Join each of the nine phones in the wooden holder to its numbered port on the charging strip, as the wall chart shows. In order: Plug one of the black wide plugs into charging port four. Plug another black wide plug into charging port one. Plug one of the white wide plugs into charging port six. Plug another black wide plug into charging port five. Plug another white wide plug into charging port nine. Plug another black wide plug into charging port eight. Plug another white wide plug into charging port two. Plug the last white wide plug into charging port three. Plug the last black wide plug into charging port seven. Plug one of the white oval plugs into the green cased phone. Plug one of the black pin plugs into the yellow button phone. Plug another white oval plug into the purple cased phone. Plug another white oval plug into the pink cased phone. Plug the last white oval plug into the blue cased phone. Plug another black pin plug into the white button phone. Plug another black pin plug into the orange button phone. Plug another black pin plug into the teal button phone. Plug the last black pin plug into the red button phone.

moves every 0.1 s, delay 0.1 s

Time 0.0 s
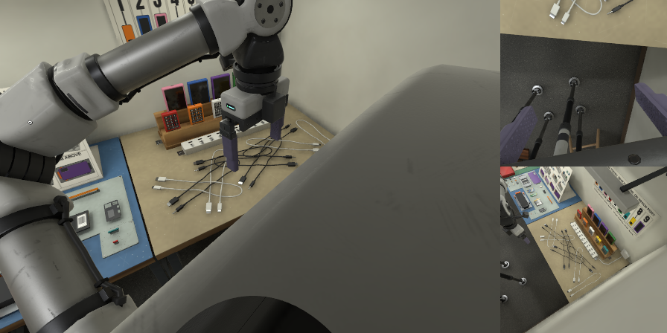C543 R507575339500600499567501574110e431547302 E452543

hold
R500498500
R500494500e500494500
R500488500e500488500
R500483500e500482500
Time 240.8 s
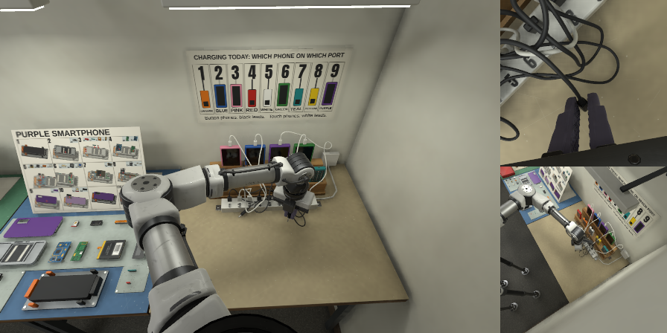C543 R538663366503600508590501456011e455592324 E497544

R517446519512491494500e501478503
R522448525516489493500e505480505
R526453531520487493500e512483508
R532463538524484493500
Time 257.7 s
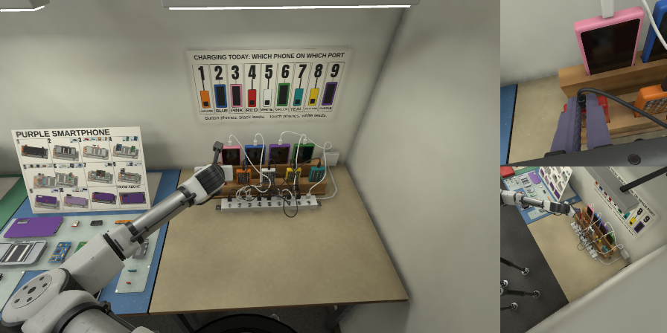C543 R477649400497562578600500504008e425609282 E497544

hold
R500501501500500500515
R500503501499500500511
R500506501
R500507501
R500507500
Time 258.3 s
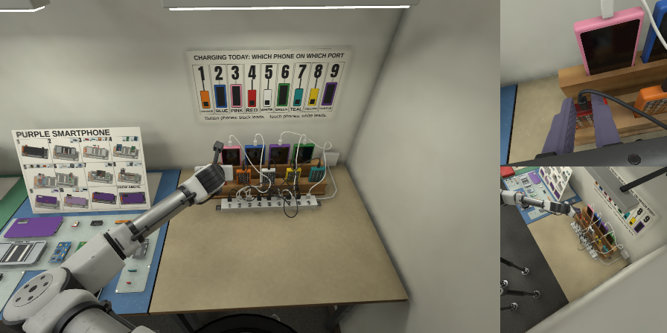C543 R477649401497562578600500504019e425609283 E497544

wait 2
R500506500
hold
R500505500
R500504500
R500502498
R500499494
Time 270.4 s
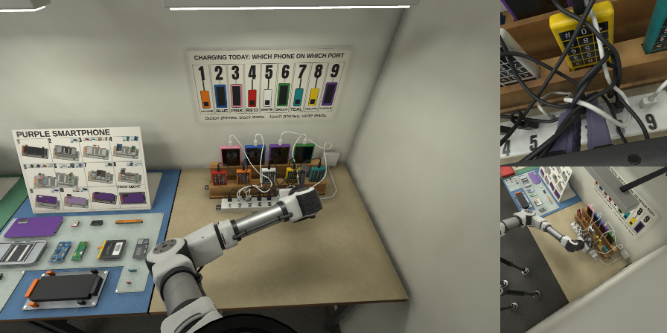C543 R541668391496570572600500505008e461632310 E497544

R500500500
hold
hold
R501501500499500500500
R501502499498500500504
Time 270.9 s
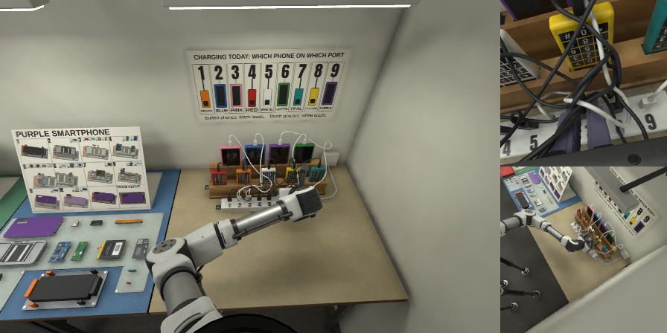C543 R540668391497570571600500505008e461632310 E497544

hold
R501503500
hold
R500502500500500499505
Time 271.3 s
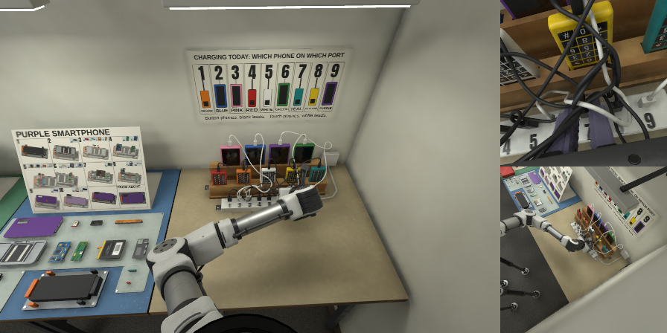C543 R541668391497571570600500505012e462632310 E497544

R500500500
R500498500
R500497498
R500497494
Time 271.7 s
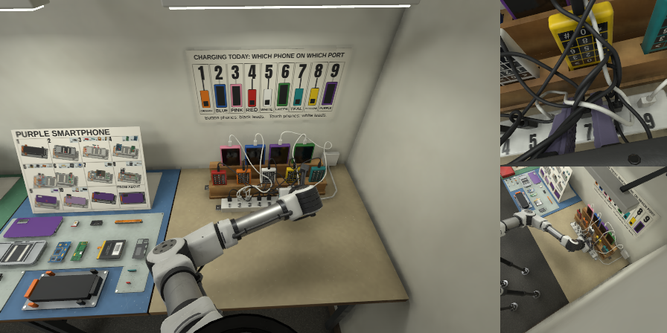C543 R541668391497571570600500505017e461632310 E497544

R500497487
R501495481
R502494473e494501494
R501493467500500501503
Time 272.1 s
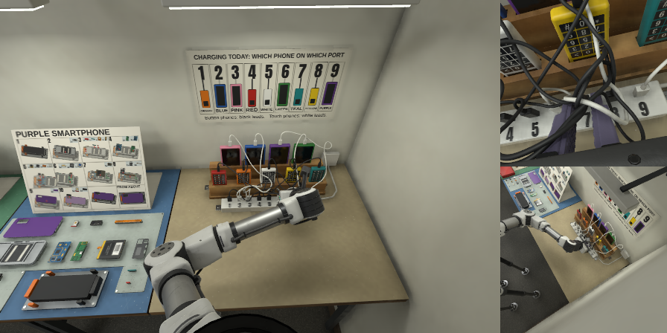C543 R541666386497571570600499504017e460633308 E497544

R497493464498500501500
R493492464496500500511
R481491466492500500500e481498485
R469490469489500500523e474493482
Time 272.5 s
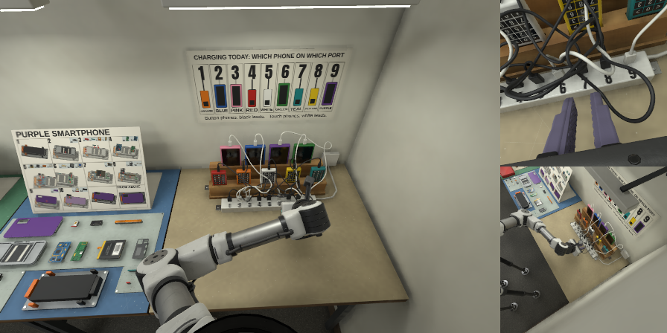C543 R539662369497573568600500504023e454634302 E497544

R459488472486500500500e470491478
R454487475484500499515e469490474
R450485479485499499500e469488471
R447483482487499500518e469487469
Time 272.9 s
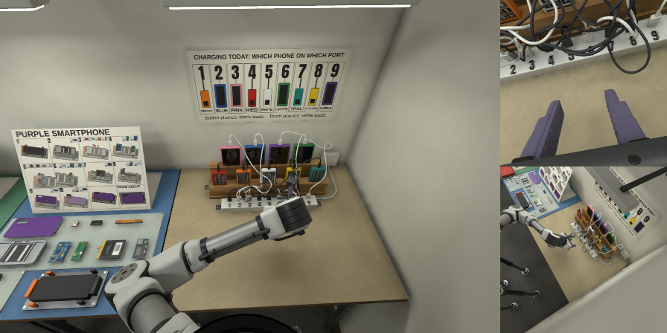C543 R522657358498585552600500504055e441629291 E497544

R446482484489500500500e471485467
R445481486490500500520e472484466
R444480487491500500500e475484466
R445481488491500500518e477481467
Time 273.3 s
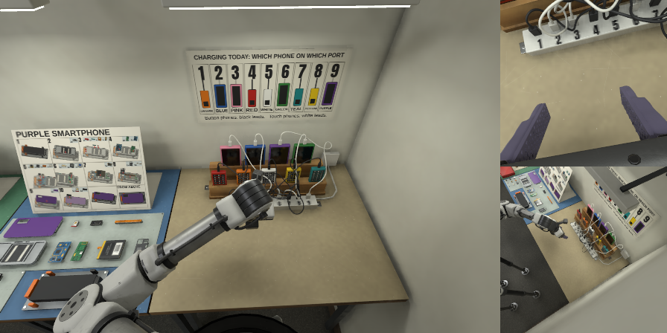C543 R502650352498591540600500504086e432625280 E497544

R447482488491500500500e474468470
R451482489492499500507e477466473
R463486492494499500500e486478480
R477492495496500500500
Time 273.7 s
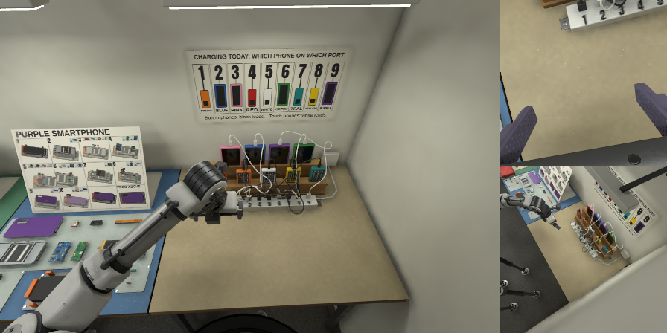C543 R478642346499596528600500505110e421612265 E497544

R489497498
R496499499499500500500
hold
hold
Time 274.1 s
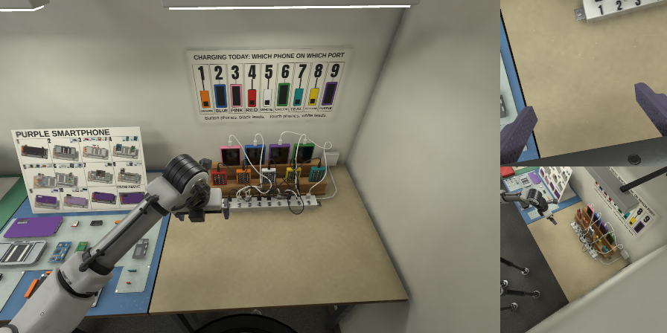C543 R474640345499597525600500504110e420611264 E497544

hold
hold
hold
hold
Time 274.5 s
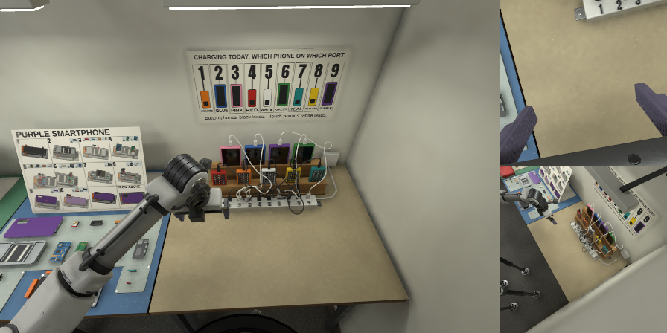C543 R474640345499597525600500504110e420611264 E497544

hold
hold
hold
hold
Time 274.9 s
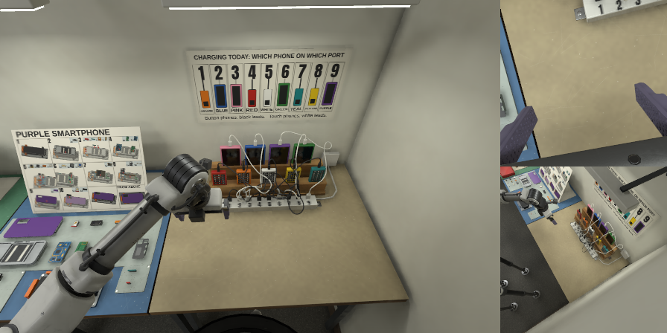C543 R474640345499597525600500504110e420611264 E497544

done
